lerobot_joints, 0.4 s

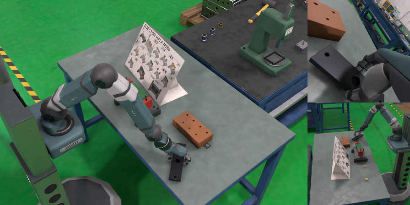R joints 48 41 113 -12 1, 446 -399 28, 2 -1 -100, 67 -75 2, 50, tips 15 13 125, 23 78 125, 7 78 126. Torso joints 644. Base. Camera -210 -1077 1411, 42 55 -72, 79 -61 -1
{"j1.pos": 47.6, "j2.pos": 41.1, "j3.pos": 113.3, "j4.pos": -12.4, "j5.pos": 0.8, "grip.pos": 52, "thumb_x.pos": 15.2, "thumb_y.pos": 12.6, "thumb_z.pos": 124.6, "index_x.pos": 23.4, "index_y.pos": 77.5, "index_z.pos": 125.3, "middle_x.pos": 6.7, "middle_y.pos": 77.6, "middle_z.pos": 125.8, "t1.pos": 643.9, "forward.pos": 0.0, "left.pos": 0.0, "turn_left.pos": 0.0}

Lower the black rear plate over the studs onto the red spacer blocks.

{"j1.pos": 47.6, "j2.pos": 39.8, "j3.pos": 113.7, "j4.pos": -11.6, "j5.pos": 0.7, "grip.pos": 37, "thumb_x.pos": 18.2, "thumb_y.pos": 45.6, "thumb_z.pos": 116.6, "index_x.pos": 21.8, "index_y.pos": 61.2, "index_z.pos": 122.3, "middle_x.pos": 6.2, "middle_y.pos": 61.3, "middle_z.pos": 121.1, "t1.pos": 644.5, "forward.pos": -0.2, "left.pos": 0.0, "turn_left.pos": 0.0}
